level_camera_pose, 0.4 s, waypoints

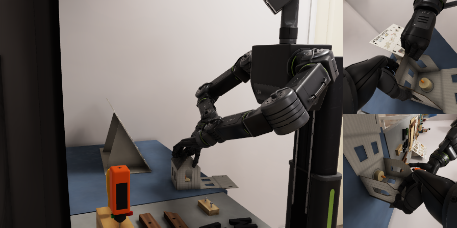R 57 386 1283, -76 64 -11, 14 0 -99, 0, tips 13 27 91, 17 37 88, 5 38 53, -9 35 47, -18 35 43. L 59 378 1199, -23 95 20, 72 31 -62, 62, tips 12 -2 104, 18 -77 105, 3 -77 105, -10 -77 102, -23 -77 91. Base. Camera 487, 0 17 99, 100 -1 0
R514597571424564489514500401000t500500500i500500500m500500500r500500500l500500500 L515595550477595520572531438062t500500500i500500500m500500500r500500500l500500500 B500500500

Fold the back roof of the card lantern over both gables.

R514598571425565489514499401000t503517489i503485488r501499501 L515596550477595520572531438061i500501500l500499499
